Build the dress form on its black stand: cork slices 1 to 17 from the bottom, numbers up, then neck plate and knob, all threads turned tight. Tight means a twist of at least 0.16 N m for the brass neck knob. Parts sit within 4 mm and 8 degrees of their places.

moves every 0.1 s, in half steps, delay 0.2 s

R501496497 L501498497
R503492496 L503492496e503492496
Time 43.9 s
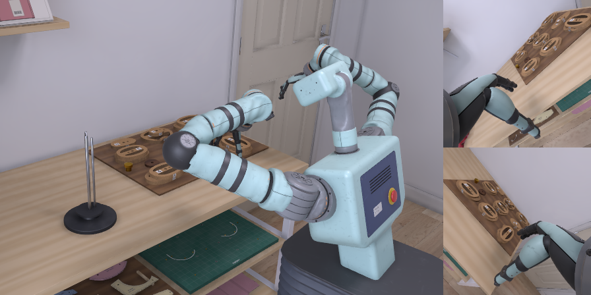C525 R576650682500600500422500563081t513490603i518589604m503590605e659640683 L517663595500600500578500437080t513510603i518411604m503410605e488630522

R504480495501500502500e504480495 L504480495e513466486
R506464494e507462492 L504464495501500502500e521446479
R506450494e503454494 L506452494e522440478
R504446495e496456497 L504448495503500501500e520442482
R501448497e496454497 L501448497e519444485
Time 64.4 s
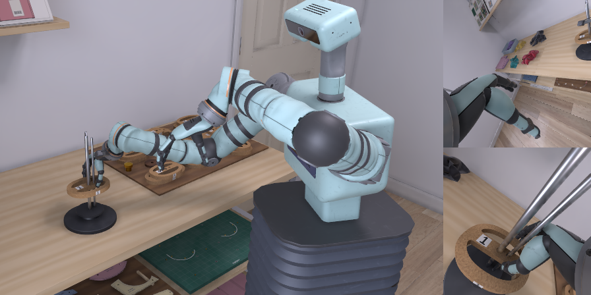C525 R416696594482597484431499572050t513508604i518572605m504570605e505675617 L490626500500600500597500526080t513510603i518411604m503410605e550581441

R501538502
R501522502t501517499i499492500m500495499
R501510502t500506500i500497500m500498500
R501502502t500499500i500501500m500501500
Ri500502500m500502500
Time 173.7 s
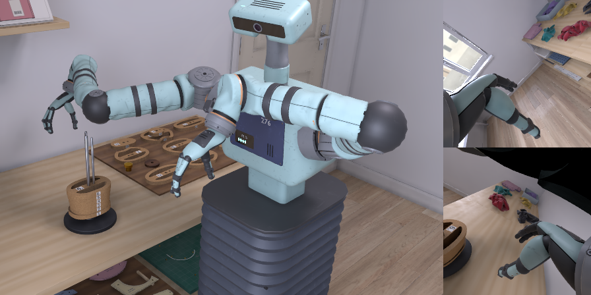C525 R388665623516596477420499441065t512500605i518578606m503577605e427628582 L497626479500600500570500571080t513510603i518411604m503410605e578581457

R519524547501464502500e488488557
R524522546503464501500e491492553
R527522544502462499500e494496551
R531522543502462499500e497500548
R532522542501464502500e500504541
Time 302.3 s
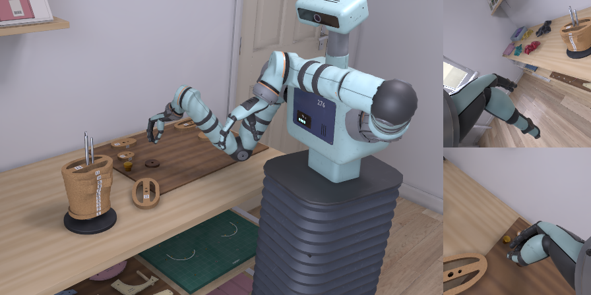C525 R456684651483597481423500564012t513527604i518551605m503552605e532692663 L522626533500600500586500550080t513510603i518411604m503410605e595581491

R494524481498466501500t500482500i500517500m500519500
R494526481498466501500m500514500e505490559
R492526482498464501500
R492526482498464501500
R492526482500466500500
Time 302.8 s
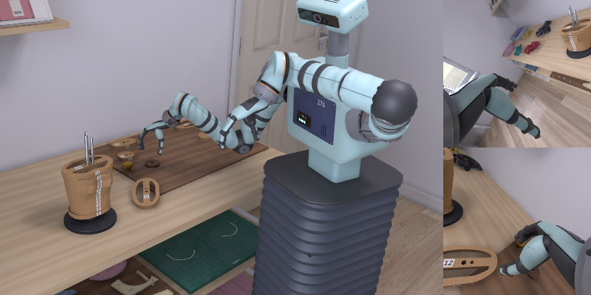C525 R454691646490597477408499539061t513502605i518576606m503576606e534691676 L522626533500600500586500550080t513510603i518411604m503410605e595581491

R494526481499466498500
R494526481497464499500
R492526482498466501500
R491526480498468501500
R491526475498472501500
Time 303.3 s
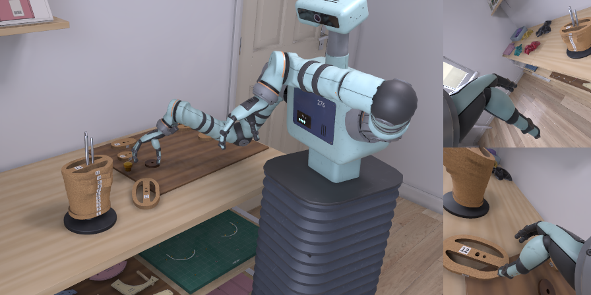C525 R452699641499597474400500506064t513501605i518577606m503577605e533688686 L522626533500600500586500550080t513510603i518411604m503410605e595581491

R490526474500478500500
R492528473500486500500
R492526473498492501500
R494520476
R497510486
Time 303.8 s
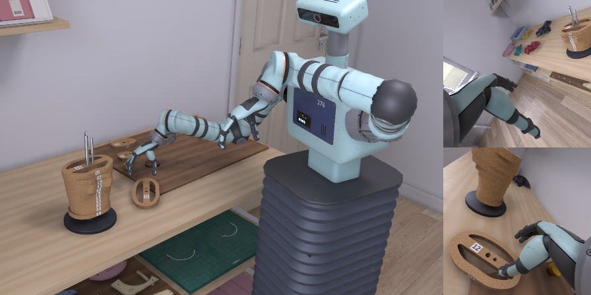C525 R449708634504597474401500485064t513501605i518577606m503577605e531686687 L522626533500600500586500550080t513510603i518411604m503410605e595581491

R500500496
hold
hold
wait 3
R502514499507500496500
R501532497513502490500
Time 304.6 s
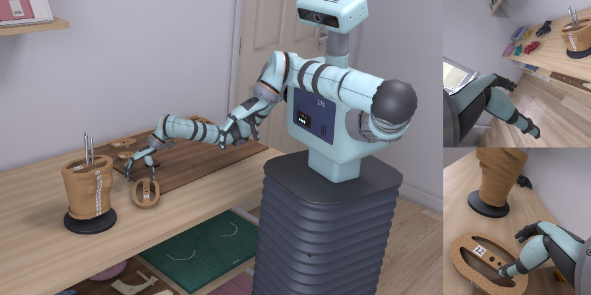C525 R448710631504596474401500485064t513501605i518577606m503577605e530687684 L522626533500600500586500550080t513510603i518411604m503410605e595581491

R501532497511502491500
R502524499507502496500t500502500i500499500m500498500
R504520503t500505500i499498500
R504516503t500502500
R503508501500500500500t500505500i500497500m500498500
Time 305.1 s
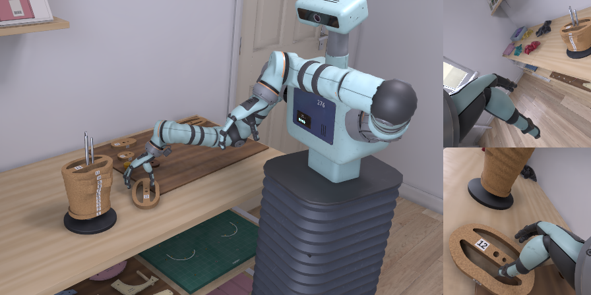C525 R448717631509598481401507486064t513501605i518577606m503577605e528687682 L522626533500600500586500550080t513510603i518411604m503410605e595581491

Rt500499500i501500500m500500499
Ri500501500m500501500
Rt499500500i500498500m500497500
Rt499500500i500496500m500495500
hold
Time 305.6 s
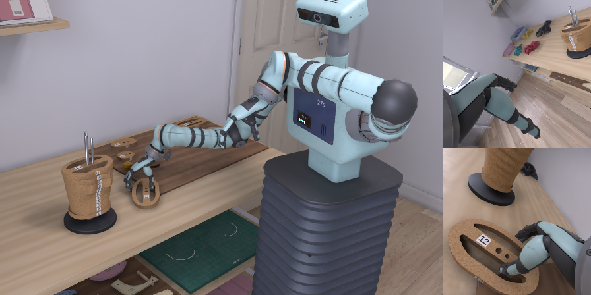C525 R448720631509598482401507486059t513504605i518575606m503575605e529687682 L522626533500600500586500550080t513510603i518411604m503410605e595581491

Ri500496500m500495500
Ri500501500m500495500
Rt500501500i499500500m500501500
Rt501510500i500495500m500499500
Rt501519499i500489499m500496499
Rt501522499i500486499m500493499
Rm500492499
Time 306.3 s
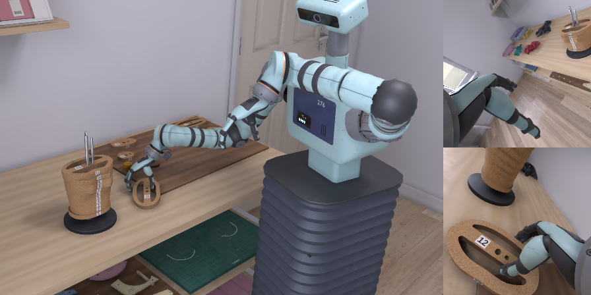C525 R448720631509598482401507486055t513503605i518572606m503571605e529687682 L522626533500600500586500550080t513510603i518411604m503410605e595581491

Rt501522498i499485499m500491499
Ri499485498
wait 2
R503472501
R503446501
R502432499
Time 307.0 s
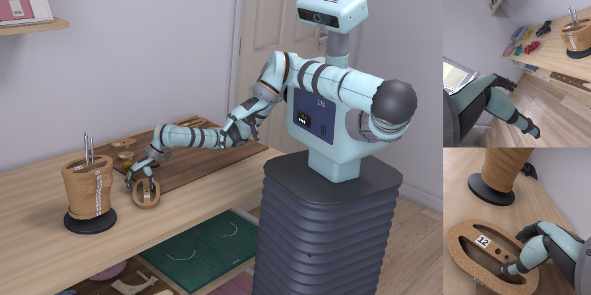C525 R448720631509598482401507486052t512505605i517570605m503570605e529687682 L522626533500600500586500550080t513510603i518411604m503410605e595581491

R502428499
R502418499
R500406500
R503400501
R503396501
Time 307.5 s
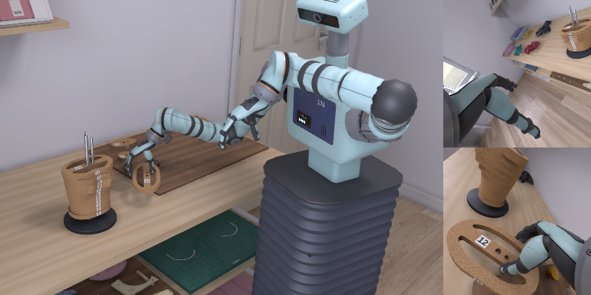C525 R448702631509598481401507486052t513505605i517570605m503570605e524685682 L522626533500600500586500550080t513510603i518411604m503410605e595581491

R502394499
R502394499
R502394499
R502394499e440438504
R501394497500502500500e442428507
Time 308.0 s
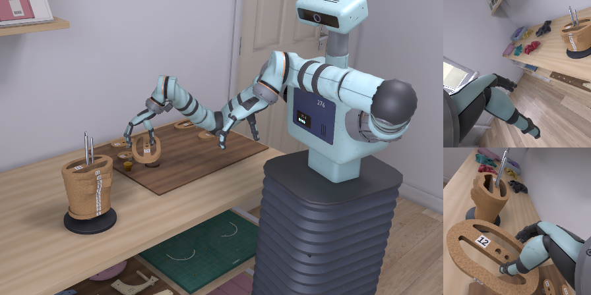C525 R448675631509598482401506486052t513505605i517570605m503570605e511675682 L522626533500600500586500550080t513510603i518411604m503410605e595581491

R497396495500506500500
R493398488498514501500e448392529
R489406483498524501500
R483430477497530502500
R480456472495534503500
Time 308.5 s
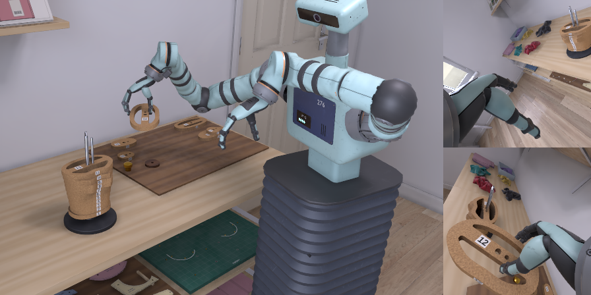C525 R447647630507598481401506492052t513505605i517570605m503570605e495653687 L522626534500600500586500550080t513510603i518411604m503410605e595581491

R480478472497536504500
R480490472497536504500
R482494471496534505500e483464477
R482496471497534504500
R478498469497536504500e481464462
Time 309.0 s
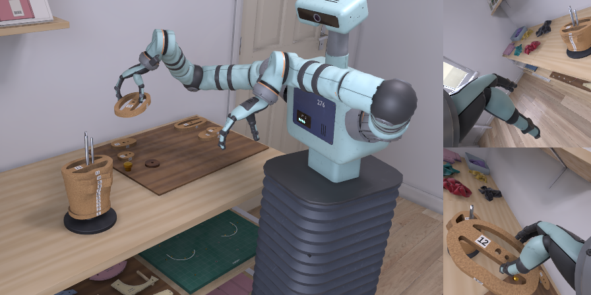C525 R440636623499598478403504524052t513505605i517570605m503570605e488635684 L522626533500600500586500550080t513510603i518411604m503410605e595581491

R472498463497536504500e482460455
R463496450498534505500e480456436
R452494438498532505500e480468410
R444492428500526504500
R442492425499520503500
